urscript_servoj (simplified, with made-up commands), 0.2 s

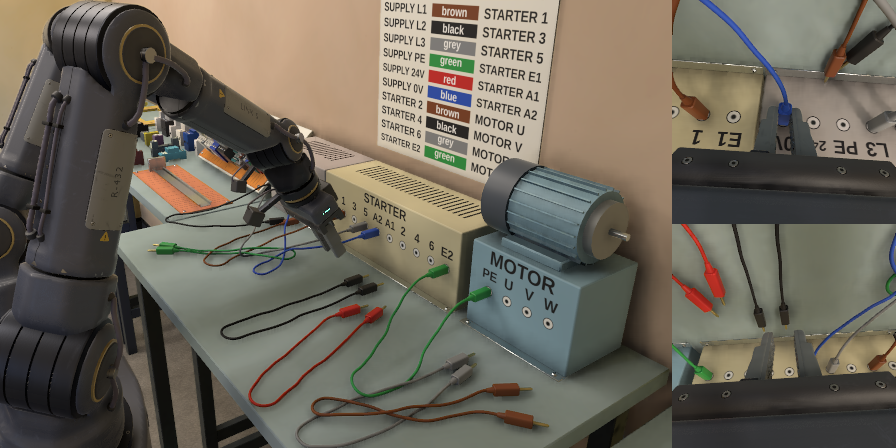R joints -50 34 -31 100 -22 34 38, 530 -50 88, 48 1 -88, -2 100 0, 21. L joints -19 33 -19 93 -27 19 21, 631 200 79, 63 -2 -78, 2 100 0, 12. Torso joints 435. Base. Camera 6 -831 526, 52 76 -39, 83 -56 0
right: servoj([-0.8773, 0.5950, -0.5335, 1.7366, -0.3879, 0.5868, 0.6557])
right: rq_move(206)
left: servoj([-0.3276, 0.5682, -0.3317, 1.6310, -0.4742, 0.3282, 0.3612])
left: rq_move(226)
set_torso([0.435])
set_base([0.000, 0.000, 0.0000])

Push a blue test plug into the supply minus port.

right: servoj([-0.8706, 0.5968, -0.5296, 1.7320, -0.3846, 0.5882, 0.6499])
left: servoj([-0.2966, 0.5998, -0.3091, 1.5879, -0.4666, 0.3079, 0.3425])
left: rq_move(254)
set_base([0.000, 0.000, 0.0004])
